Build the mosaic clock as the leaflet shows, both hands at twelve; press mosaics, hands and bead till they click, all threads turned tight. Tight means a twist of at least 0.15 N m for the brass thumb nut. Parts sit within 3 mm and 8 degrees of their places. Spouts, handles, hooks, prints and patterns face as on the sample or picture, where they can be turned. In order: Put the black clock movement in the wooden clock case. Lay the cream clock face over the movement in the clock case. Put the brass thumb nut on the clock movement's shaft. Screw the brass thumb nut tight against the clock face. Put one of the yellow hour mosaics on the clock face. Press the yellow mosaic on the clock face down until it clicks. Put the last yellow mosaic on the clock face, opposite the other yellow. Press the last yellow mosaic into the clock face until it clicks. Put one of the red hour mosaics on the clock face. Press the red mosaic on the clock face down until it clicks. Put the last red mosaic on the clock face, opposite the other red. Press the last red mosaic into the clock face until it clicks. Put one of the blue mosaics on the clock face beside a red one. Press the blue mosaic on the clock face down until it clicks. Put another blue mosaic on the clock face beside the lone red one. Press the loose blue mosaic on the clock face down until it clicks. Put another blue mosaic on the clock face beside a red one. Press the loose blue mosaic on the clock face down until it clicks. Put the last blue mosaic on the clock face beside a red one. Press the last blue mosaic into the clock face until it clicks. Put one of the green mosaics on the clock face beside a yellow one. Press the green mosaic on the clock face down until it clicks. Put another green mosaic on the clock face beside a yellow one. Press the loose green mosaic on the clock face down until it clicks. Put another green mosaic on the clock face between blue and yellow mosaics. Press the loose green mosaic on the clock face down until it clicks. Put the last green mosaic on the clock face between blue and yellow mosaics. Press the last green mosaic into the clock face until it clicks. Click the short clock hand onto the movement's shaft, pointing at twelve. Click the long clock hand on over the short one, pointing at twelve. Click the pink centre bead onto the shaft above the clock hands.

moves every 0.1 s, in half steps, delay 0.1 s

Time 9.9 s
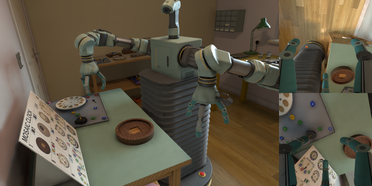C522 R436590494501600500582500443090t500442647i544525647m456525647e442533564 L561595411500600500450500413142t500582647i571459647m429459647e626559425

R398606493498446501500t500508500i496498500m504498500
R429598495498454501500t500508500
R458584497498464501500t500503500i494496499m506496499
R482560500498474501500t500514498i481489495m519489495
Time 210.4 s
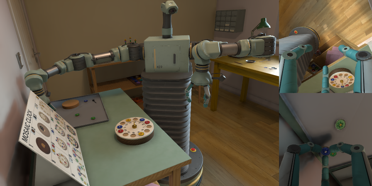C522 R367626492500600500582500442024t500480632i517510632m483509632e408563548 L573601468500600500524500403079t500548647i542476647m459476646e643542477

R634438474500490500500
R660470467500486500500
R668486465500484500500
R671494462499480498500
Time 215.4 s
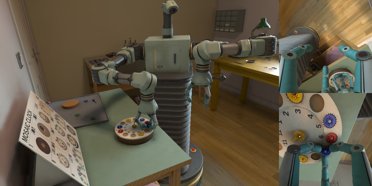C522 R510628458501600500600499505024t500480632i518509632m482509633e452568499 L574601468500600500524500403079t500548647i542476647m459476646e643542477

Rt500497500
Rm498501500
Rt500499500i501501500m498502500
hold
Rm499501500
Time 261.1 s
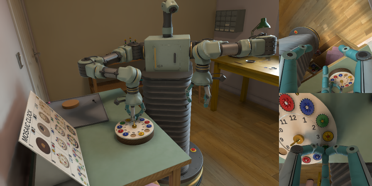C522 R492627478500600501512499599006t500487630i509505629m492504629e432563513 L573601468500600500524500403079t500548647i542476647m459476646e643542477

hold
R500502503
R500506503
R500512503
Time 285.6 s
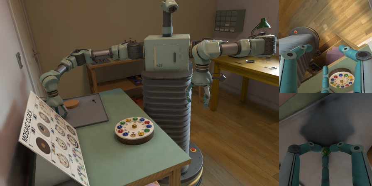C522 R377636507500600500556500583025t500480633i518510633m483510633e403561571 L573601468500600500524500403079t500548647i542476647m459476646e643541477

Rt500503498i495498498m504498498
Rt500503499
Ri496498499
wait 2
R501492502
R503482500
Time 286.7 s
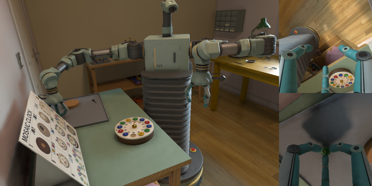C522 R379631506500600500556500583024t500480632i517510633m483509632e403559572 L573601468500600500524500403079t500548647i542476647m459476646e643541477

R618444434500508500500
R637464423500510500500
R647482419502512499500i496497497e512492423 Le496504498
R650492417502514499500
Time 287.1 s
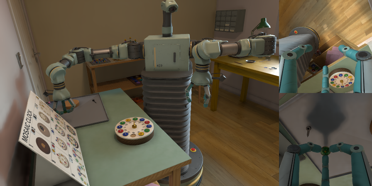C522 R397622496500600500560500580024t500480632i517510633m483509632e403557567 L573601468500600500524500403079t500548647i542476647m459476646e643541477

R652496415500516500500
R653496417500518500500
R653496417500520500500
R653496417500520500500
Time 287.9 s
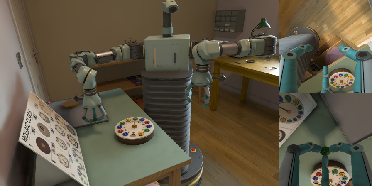C522 R445622468500600500575500567024t500480632i517509632m483509632e415558534 L573601468500600500524500403079t500548647i542476647m459476646e643542477

R651496418500518500500
R651498418500518500500
R647498419499516498500
R640500423499514498500
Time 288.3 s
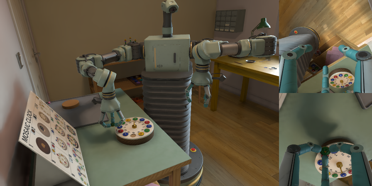C522 R470622454500600501581499558024t500480632i517509632m483509632e429559515 L573601468500600500524500403079t500548647i542476647m459476646e643542477

R618504434499510498500
R596508448498508501500
R560512469
R534512484
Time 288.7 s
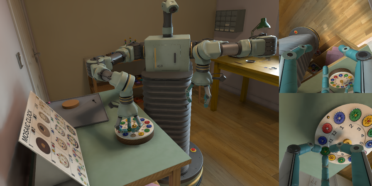C522 R489623443500600501585500553024t500480632i517509632m483509632e446561502 L574601468500600500524500403079t500548647i542476647m459476646e643542477

R512510495
R503504500499500498500
hold
hold
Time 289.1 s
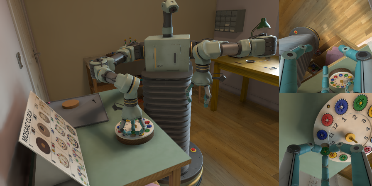C522 R492625442500600500585500553024t500480632i517509632m483509632e451562499 L573601468500600500524500403079t500548647i542476647m459476646e643542477

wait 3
R497498503
R495498504
hold
Rt500502500m503498498
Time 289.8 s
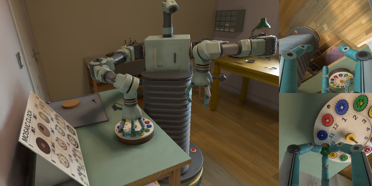C522 R491625442500600500585500553024t500480632i517509632m483509632e450562499 L573601468500600500524500403079t500548647i542476647m459476646e643542477

hold
hold
hold
hold
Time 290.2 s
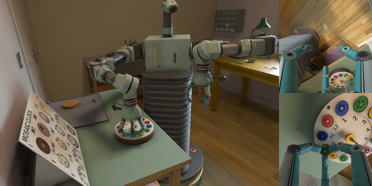C522 R491625442500600500585500553024t500479633i517509632m483508632e450562499 L573601468500600500524500403079t500548647i542476647m459476646e643542477

hold
R500500503500498500500
R500504503
R501510502500496500500
R501514502
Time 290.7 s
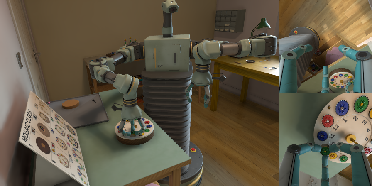C522 R491626442500600500584500554024t500479633i517509632m483508632e450562499 L573601468500600500524500403079t500548647i542476647m459476646e643542477

R500514503
R500512503i497498498m502499499
Rt500501500i499499500m501499500
Rt500499500i501500500m499500500
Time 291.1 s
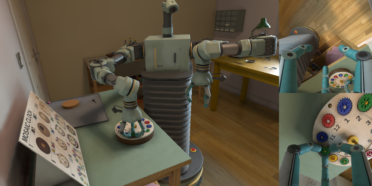C522 R491628442500600501584500554024t500479633i517509632m483508632e451564499 L573601468500600500524500403079t500548647i542476647m459476646e643542477

Rt500497500i502501500m498501500
Rt500497500i503502501m497502500
R498498501
Rt500498500i502501500m499501500
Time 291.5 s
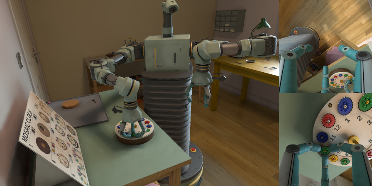C522 R491628442500600500584500554028t500477633i519510632m481510632e451564499 L574601468500600500524500403079t500548647i542476647m459476646e643542477

hold
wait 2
R500492503
R498486504t500505500i496499501m504499501
R498484504t500506500
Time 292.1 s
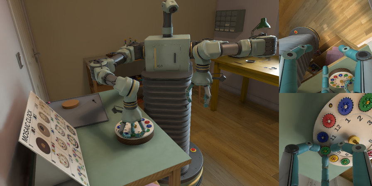C522 R491628442500600500584500554031t500476633i520510632m480510632e451564499 L573601468500600500524500403079t500548647i542476647m459476646e643542477

Rt500506500i495499500m505498500
Rt500504500i495498500m505498500
Rt500503500i496498500
Rt500501499i497498498m503498498
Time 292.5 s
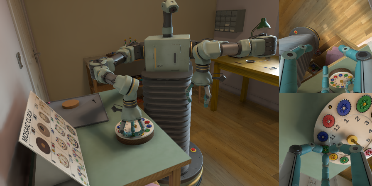C522 R491627442500600500584500554018t500483633i515509633m486508633e450563499 L573601468500600500524500403079t500548647i542476647m459476646e643542477

Rt500507495i491494493m509494493
Rt500501499i498498498m503498498
Rt500504498i494497497m506497497
Rt500498503i504502504m495503504
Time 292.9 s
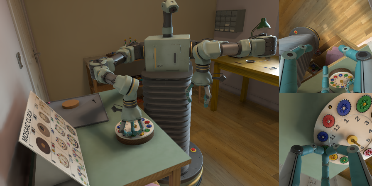C522 R491627442500600500584500554006t500487630i509505629m492505629e450563499 L573601468500600500524500403079t500548647i542476647m459476646e643542477

hold
R500502503m495503503
R500506503
R500512503
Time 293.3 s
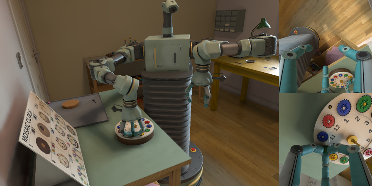C522 R491627442500600500584500554013t500486633i512507632m488507632e450563499 L573601468500600500524500403079t500548647i542476647m459476646e643542477

R500516503
R500520503i500501500
R500522503
Ri500501501
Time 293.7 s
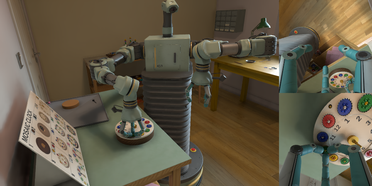C522 R491628442500600500584500554013t500486632i513507632m488507631e450564499 L574601468500600500524500403079t500548647i542476647m459476646e643542477

Rt500499501
R500514503t500498501i501501501m498500501
R500508503t500496502i503502502m497502502
R500496503t500495502i504503502m495503502
R500484503t500495502i505504502
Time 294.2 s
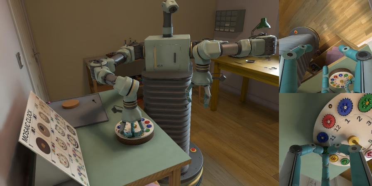C522 R491628442500600500584500554014t500485631i513507631m487507630e451564499 L573601468500600500524500403079t500548647i542476647m459476646e643542477

R500478503t500495502i505504502m495503502
R500474503
Rt500499500i501500500m499500500
hold
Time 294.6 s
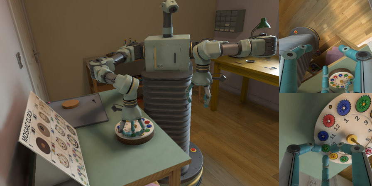C522 R491625441500600500584500554026t500479633i518511632m482511633e450562499 L573601468500600500524500403079t500548647i542476647m459476646e643542477

Rt500501500i499499500
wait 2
Rm501500500
R500494503
R500488503
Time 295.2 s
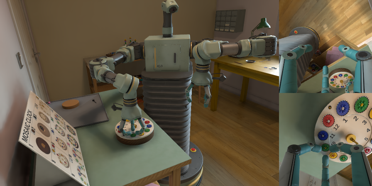C522 R491625442500600500584500554024t500480633i517510632m482510632e450562499 L573601468500600500524500403079t500548647i542476647m459476646e643542477

R500472503
R500448503
R484428509500502500500
R458414518500504500500
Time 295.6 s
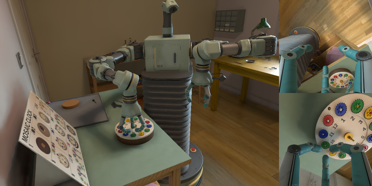C522 R491620442500600500584500554024t500480633i517510632m483510632e450560499 L573601468500600500524500403079t500548647i542476647m459476646e643542477

R421424534500508500500t500499500i501501500m499500500
R385448548500514500500
R360476559500518500500
R346492563500522500500
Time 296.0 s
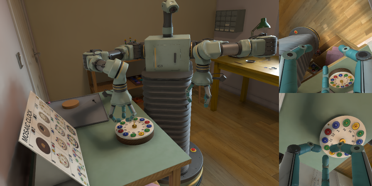C522 R478609446500600500587500550026t500479633i518510632m482510633e442552504 L574601468500600500524500403079t500548647i542476647m459476646e643542477

R342498566500526500500
R343498563500528500500
R344498565500530500500
R344496565500532500500
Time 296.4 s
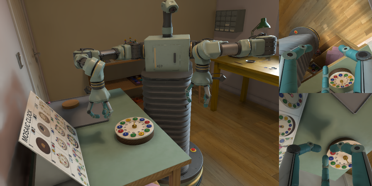C522 R453609456500600500593500537026t500479633i518511633m482510633e426552519 L573601468500600500524500403079t500548647i542476647m459476646e643542477

R344498565500534500500
R344498565501536502500
R344498565501536502500
R346498563501536502500
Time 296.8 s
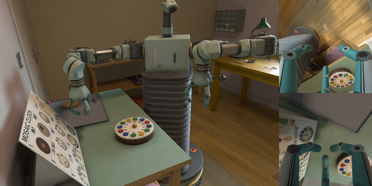C522 R427609466500600500598500519026t500479633i518511633m482510633e415552535 L573601468500600500524500403079t500548647i542476647m459476646e643542477

R346496563500534500500
R346496563500532500500
R346500563500530500500
R347506562501530502500
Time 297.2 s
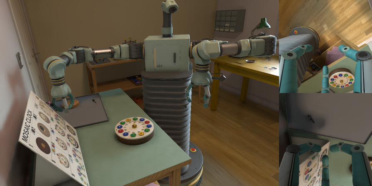C522 R402609476501600500600499500026t500479633i518511633m482510633e409552546 L573601468500600500524500403079t500548647i542476647m459476646e643542477

R370534552500526503500
R411574538500524503500
R453602522500518503500
R482604510500514500500
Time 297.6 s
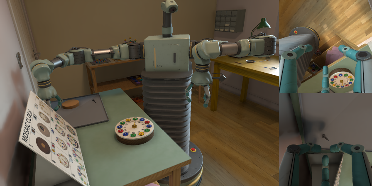C522 R382616484501600500599499485026t500479633i518511632m482510633e408554550 L573601468500600500524500403079t500548647i542476647m459476646e643542477

R495582504500510500500
R501552502
R504526502
R504510502
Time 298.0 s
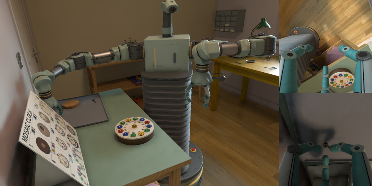C522 R380630485501600501598499480026t500479633i518511632m482510633e408562549 L573601468500600500524500403079t500548647i542476647m459476646e643542477

hold
hold
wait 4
R506494500
hold
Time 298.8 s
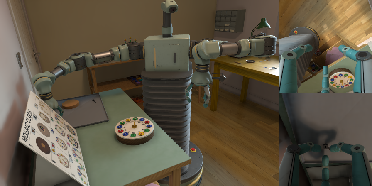C522 R380631485501600500598499479026t500479633i518511632m482510633e408563549 L573601468500600500524500403079t500548647i542476647m459476646e643542477

hold
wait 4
R503500503
R503508503
R501518504
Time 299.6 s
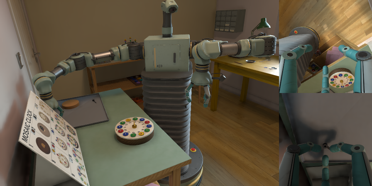C522 R380631485501600500598499479026t500479633i518511632m482510633e408562549 L573601468500600500524500403079t500548647i542476647m459476646e643542477

R501526504
R503524503
R503518503
hold
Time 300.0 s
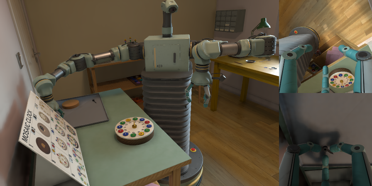C522 R380635485501600501598499479026t500479633i518511632m482510633e408564549 L573601468500600500524500403079t500548647i542476647m459476646e643542477

hold
hold
Rt500505500i497498500m504498500
Ri496497500
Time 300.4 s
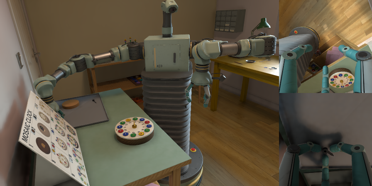C522 R380636485501600500598499479026t500479633i518511632m482510633e408565549 L573601468500600500524500403079t500548647i542476647m459476646e643542477

Rt500505500m504498500
Rt500504500i496498500m504498500
Rt500504500i496498500m504498500
Rt500501499i497498498m503498498
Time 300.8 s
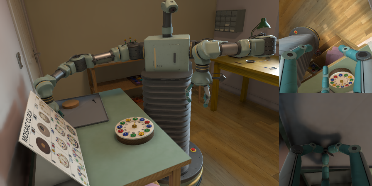C522 R380636485501600500598499479014t500486633i513508633m487508633e408565549 L573601468500600500524500403079t500548647i542476647m459476646e643542477

Rt500506495i490494493m510494493
Rt500509493i487493490m513492490
Rt500508495i489494493m511494493
Ri489494492m511494492
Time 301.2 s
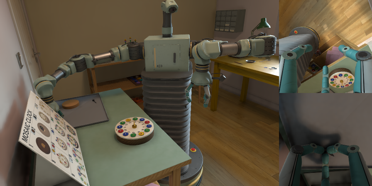C522 R380636485501600500598499479010t500487632i511506631m489506632e408565549 L573601468500600500524500403079t500548647i542476647m459476646e643542477

Rm510494492
Rt500507495i490495493m509495493
Rt500506496i491496494m508495494
hold
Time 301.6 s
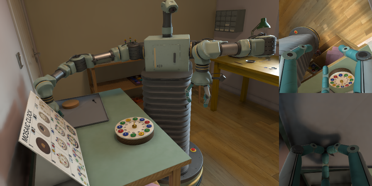C522 R380636485501600500598499479010t500487632i512506632m489506632e408565549 L573601468500600500524500403079t500548647i542476647m459476646e643542477

Ri492496495m507496495
Rt500505497
hold
R503490500
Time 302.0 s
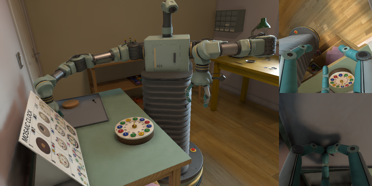C522 R380636485501600500598499479010t500487632i512506632m489506632e408565549 L573601468500600500524500403079t500548647i542476647m459476646e643542477

R503482500i493497495m506496495
R503470500
R503458503
R504444502498494501500
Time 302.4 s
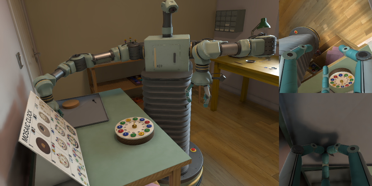C522 R380634485501600500598499479010t500487632i511506632m489506632e408564549 L573601468500600500524500403079t500548647i542476647m459476646e643542477

R507432502500486500500
R517422498500476500500
R530416495500464500500
R550420491500454500500
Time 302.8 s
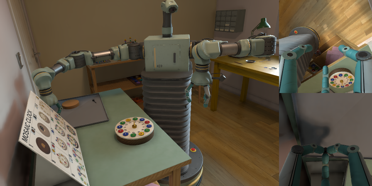C522 R381623485501600500599499488010t500487632i511506632m489506632e408560550 L573601468500600500524500403079t500548647i542476647m459476646e643542477

R569430488500444500500
R585450484500434500500
R595468481500424500500
R599482480500416500500
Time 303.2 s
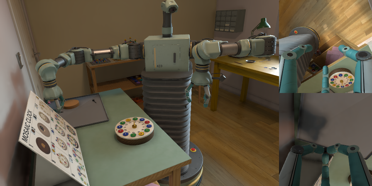C522 R392613482500600500598500519010t500487632i511506632m489506632e407554551 L573601468500600500524500403079t500548647i542476647m459476646e643542477

R602492480500408500500
R603496479500402500500
R603496479500396500500
R603496479500392500500
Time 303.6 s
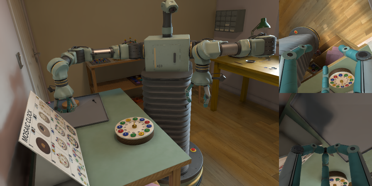C522 R408612479500600500576500565010t500487632i511506632m489506632e408553550 L573601468500600500524500403079t500548647i542476647m459476646e643542477

R605496480500388500500
R603498481500384500500t500506496i492495494m508495495
R603496479500380500500t500507495i491494493m509495493
R602496480502380499500i490494492m510494493
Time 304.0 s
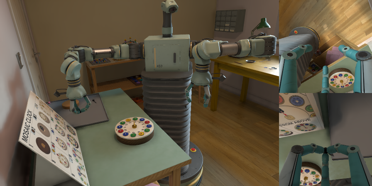C522 R424612475499600500522500598010t500487632i511506632m489506632e410551545 L573601468500600500524500403079t500548647i542476647m459476646e643542477

R603496479502378499500
R602498480502378499500
R603498479499378498500
R602496480499380498500
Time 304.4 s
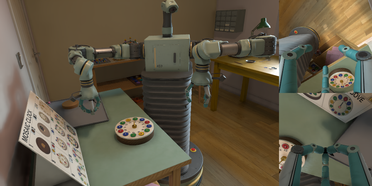C522 R441612471499600501455499590010t500487632i512506632m489506632e414549537 L573601468500600500524500403079t500548647i542476647m459476646e643542477

R602496480499382498500e539478442
R602496480500386500500
R601498478500390500500
R602498480500396500500
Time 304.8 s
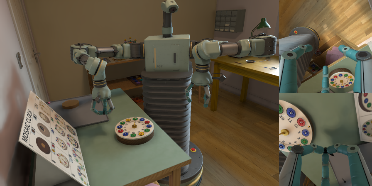C522 R457612468499600500410499543010t500487632i512506632m489506632e419546528 L573601468500600500524500403079t500548647i542476647m459476646e643542477

R602498480500400500500
R602498480499406498500
R599498480499414498500t500506496i492495494m507495495
R595500481499422498500t500505497i493496496m505496496
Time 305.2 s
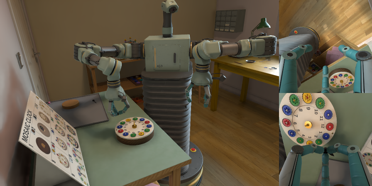C522 R474612464499600500401499489010t500487632i512506632m489506632e428543518 L573601468500600500524500403079t500548647i542476647m459476646e643542477

R588504482500430500500
R578512485500440500500
R562518489500450500500i494496495
R544522493499462498500
